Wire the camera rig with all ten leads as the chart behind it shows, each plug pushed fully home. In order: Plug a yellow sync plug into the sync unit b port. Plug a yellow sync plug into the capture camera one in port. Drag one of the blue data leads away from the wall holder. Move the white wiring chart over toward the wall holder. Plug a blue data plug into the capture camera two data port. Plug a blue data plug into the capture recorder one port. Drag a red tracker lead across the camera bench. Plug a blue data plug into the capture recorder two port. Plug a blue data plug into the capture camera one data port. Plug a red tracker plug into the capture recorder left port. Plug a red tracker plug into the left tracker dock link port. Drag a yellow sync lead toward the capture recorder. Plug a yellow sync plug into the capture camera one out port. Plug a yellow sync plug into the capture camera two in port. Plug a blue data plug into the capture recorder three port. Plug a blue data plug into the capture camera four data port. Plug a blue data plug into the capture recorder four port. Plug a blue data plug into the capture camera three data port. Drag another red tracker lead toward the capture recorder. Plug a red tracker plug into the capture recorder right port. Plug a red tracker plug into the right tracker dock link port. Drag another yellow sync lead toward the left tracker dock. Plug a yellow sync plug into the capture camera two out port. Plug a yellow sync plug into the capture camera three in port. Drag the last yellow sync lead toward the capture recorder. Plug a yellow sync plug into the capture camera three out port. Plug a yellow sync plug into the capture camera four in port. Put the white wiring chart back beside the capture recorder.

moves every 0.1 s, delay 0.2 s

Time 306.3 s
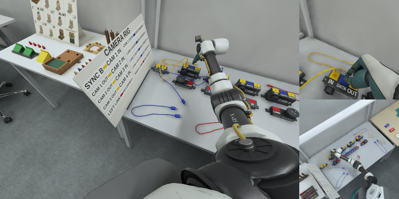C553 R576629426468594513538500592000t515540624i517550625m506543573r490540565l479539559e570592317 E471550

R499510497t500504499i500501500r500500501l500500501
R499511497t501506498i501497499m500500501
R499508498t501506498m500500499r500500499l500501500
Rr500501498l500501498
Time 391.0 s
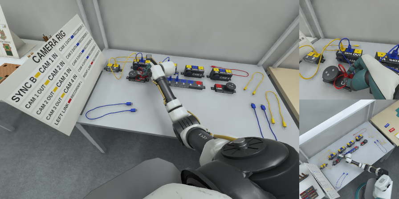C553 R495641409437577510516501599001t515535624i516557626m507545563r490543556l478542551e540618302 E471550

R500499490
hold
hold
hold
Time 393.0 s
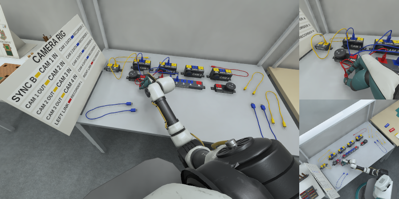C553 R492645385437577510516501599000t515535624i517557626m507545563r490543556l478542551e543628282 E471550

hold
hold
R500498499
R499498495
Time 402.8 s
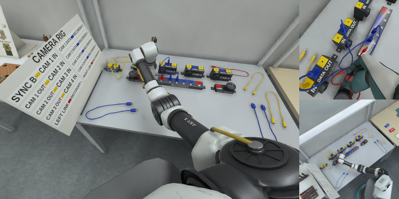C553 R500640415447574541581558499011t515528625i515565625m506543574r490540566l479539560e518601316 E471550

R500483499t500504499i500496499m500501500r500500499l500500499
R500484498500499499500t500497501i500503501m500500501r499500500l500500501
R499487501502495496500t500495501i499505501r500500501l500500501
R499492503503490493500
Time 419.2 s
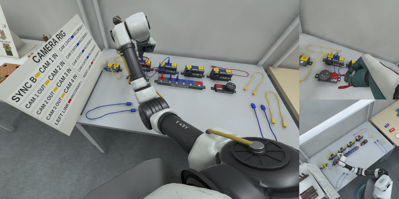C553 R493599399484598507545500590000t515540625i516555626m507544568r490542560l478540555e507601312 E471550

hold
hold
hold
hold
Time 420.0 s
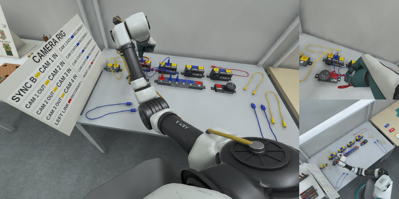C553 R493599399484598507545500590000t515540625i516555626m507544568r490542560l478540555e507601312 E471550

hold
hold
hold
hold
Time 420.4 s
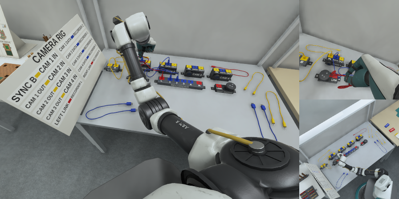C553 R493599399484598507545500590000t515540625i516555626m507544568r490542560l478540555e507601312 E471550

hold
hold
hold
hold
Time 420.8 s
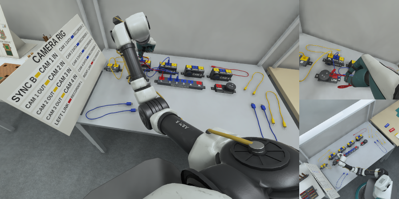C553 R493599399484598507545500590000t515540625i516555626m507544568r490542560l478540555e507601312 E471550

hold
hold
hold
hold
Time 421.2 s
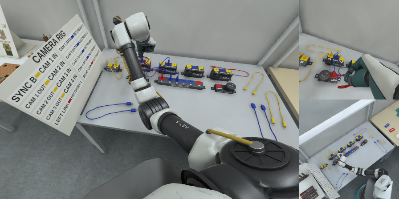C553 R493599399484598507545500590000t515540625i516555626m507544568r490542560l478540555e507601312 E471550

hold
hold
hold
hold
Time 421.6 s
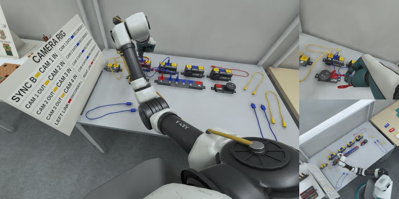C553 R493599399484598507545500590000t515540625i516555626m507544568r490542560l478540555e507601312 E471550

hold
hold
hold
hold
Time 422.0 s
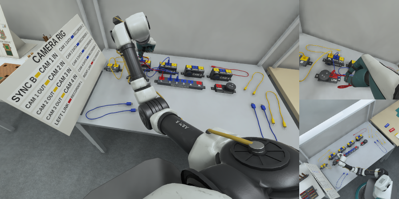C553 R493599399484598507545500590000t515540625i516555626m507544568r490542560l478540555e507601312 E471550

hold
hold
hold
hold
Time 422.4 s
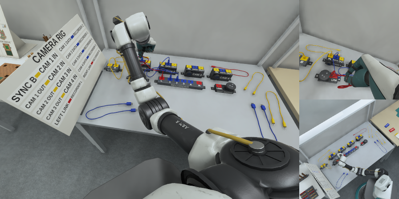C553 R493599399484598507545500590000t515540625i516555626m507544568r490542560l478540555e507601312 E471550

hold
hold
hold
hold
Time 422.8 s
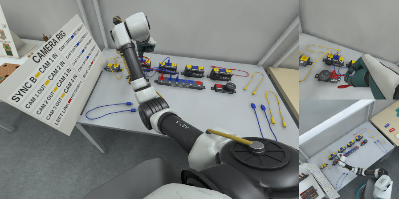C553 R493599399484598507545500590000t515540625i516555626m507544568r490542560l478540555e507601312 E471550

hold
hold
hold
hold
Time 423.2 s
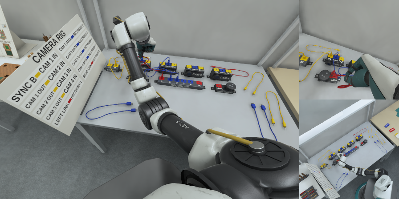C553 R493599399484598507545500590000t515540625i516555626m507544568r490542560l478540555e507601312 E471550

R501499497
R506501486
R513506473
R520516466501498501500
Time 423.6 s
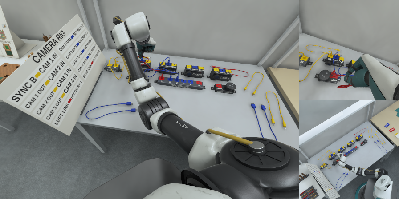C553 R493600399484598507545500590000t515540625i516555626m507544568r490542560l478540555e507602311 E471550

R522527467501497501500
R522537472501496502500
R517541478501496502500
R513541480501496502500
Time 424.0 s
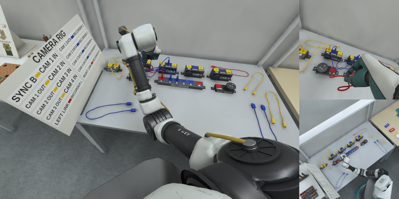C553 R501607387483598508542500591000t515540625i516555626m507544568r490542560l478540555e515615301 E471550

R509538479501497502500
R509534473501497503500
R509532467501496503500
R511531461501496503500
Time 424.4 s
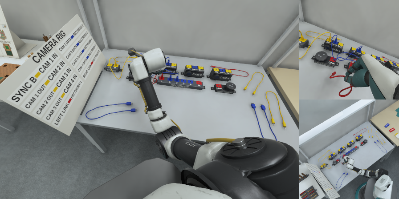C553 R505623379480598509538500592000t515540625i516555626m507544568r490542560l478540555e525625288 E471550

R512532459500496502500
R511532460
R510532462
R508529467
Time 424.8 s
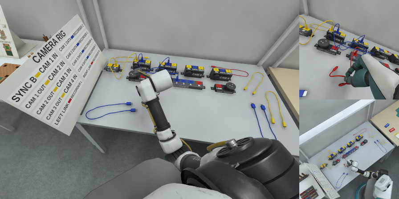C553 R509636365476597509533500594000t515540625i516555626m507544568r490542560l478540555e535632270 E471550

R507526472
R505520480
R503514487
R501507494
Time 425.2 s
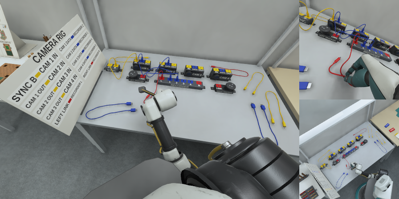C553 R512647354476597508533500594000t515540625i516555626m507544568r490542560l478540555e538633255 E471550

hold
hold
hold
hold
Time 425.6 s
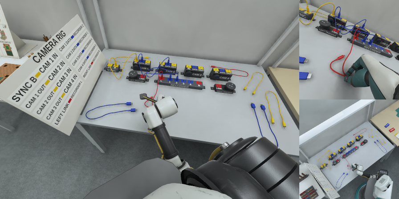C553 R513650351476597508533500594000t515540625i516555626m507544568r490542560l478540555e539633253 E471550

hold
hold
R499498500501500500500
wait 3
Rt500507498i501492498m500499501r500499501l501500501
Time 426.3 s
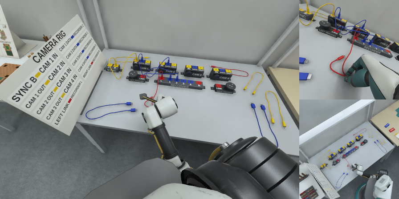C553 R513650352476597509533499594000t515540625i516555626m507544568r490542560l478540555e539633253 E471550

Rt500499499i500499499m500499503r500499503l501500502
Rt500492499i499508499m500500505r500499505l500500503
Rt500489499i499511499m500500505r500499505
Rt500490499i499511499m500500502r500500502l500500502
Rt500495500i499505500m500500502r500500501
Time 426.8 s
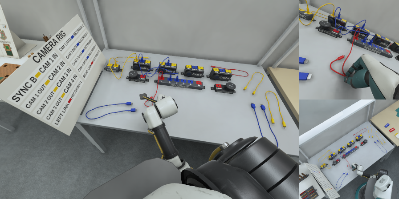C553 R513650352476597509533500594000t515535625i516558626m507544572r490540564l478540557e539633252 E471550

hold
Rl500499501
hold
Ri500499500l501499501
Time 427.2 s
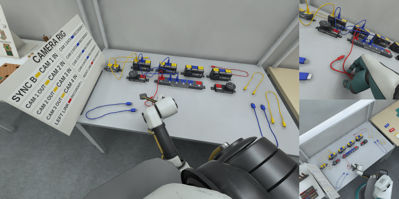C553 R513650352476597509533500594012t515528625i515566625m507544575r490540566l478539559e539633252 E471550

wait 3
R499497499
R499492499
R499485499
R500476500
R500467500
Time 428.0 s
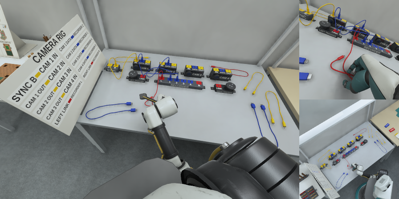C553 R513649352476597509533500594012t515528625i515566626m507544575r490540566l479539560e538633253 E471550

R499469500
R499481499
hold
hold
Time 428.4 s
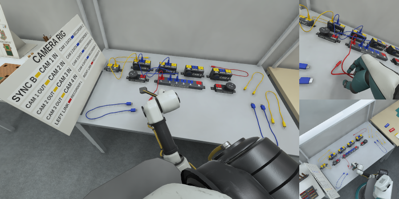C553 R513638352476597509533499594012t515528625i515566626m507544575r490540566l479539560e536633258 E471550

hold
R502493501501497497500t500499500i500501500
R507487503502493493500
R515485507504488488500
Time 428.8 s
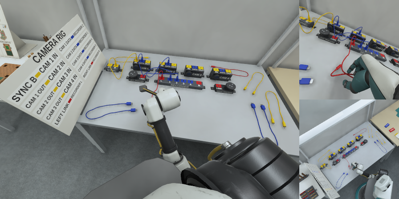C553 R513638352476597509533500594012t515528625i515566626m507544575r490540566l479539560e536633258 E471550

R523488510505485484500
R532493513505482481500
R536496514506480480500
R535500513506481481500
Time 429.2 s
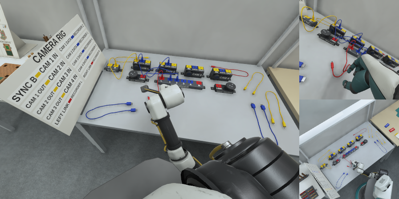C553 R520634355491599511517491598013t515527625i515566626m507544575r490540566l479539560e549632264 E471550

R529504511505483483500
R521507508504487486500
R513509505503490490500
R505507502502494494500
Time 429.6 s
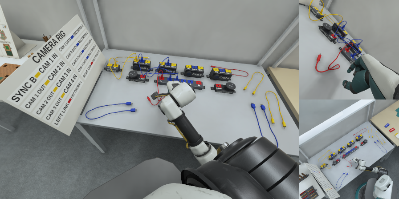C553 R534635360512598518489484598013t515527625i515566626m507544575r490540566l479539560e571625266 E471550

hold
hold
hold
B501504503
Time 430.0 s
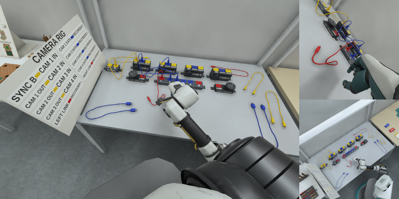C553 R537637361517596521481483597013t515527625i515566626m507544575r490540566l479539560e574624265 E471550

B502516511
B503532523
B504546532
B505554537
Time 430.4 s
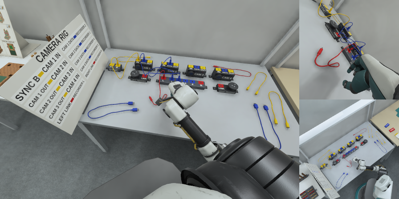C553 R535637360517596520481483597013t515527625i515566626m507544575r490540566l479539560e570624264 E471550

B506553536
B505543530
B503527520
hold
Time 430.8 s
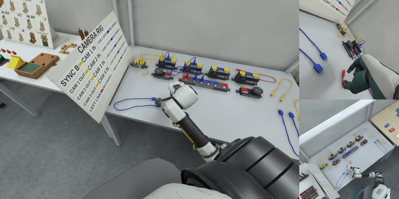C553 R537636361518596521481483597013t515527625i515566626m507544575r490540566l479539560e576624266 E471550

hold
hold
hold
hold
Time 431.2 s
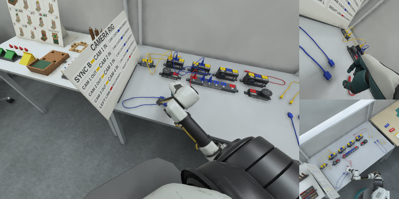C553 R537637361517596521481483597013t515527625i515566626m507544575r490540566l479539560e574623265 E471550

R495497498
hold
hold
hold
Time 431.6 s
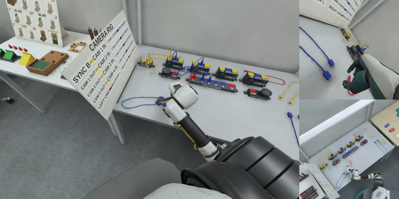C553 R537637361517596521481483597013t515527625i515566626m507544575r490540566l479539560e574624265 E471550

hold
hold
R502495501500496497500
R506492504501492493500
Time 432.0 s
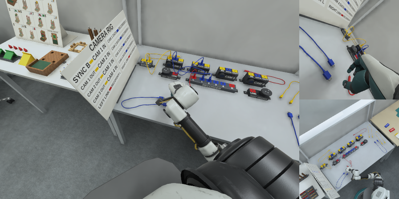C553 R537637361517596521481483597013t515527625i515566626m507544575r490540566l479539560e574624265 E471550

R512490507501487488500
R516491508501484485500
R520494510502481483500
R522499511502479482500
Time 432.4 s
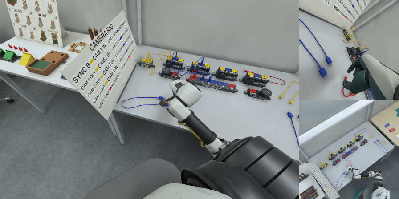C553 R541634363527593525465486593013t515527625i515566626m507544575r490540566l479539560e584617269 E471550

R520507510502480482500
R516511509502482483500
R511513506501486487500
R507509504501489491500
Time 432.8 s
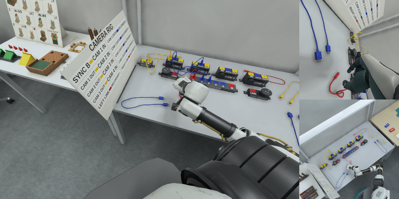C553 R550636368540585535440495580013t515527625i515566626m507544575r490540566l479539560e599602273 E471550

R504505502500494495500
hold
R499500500
hold
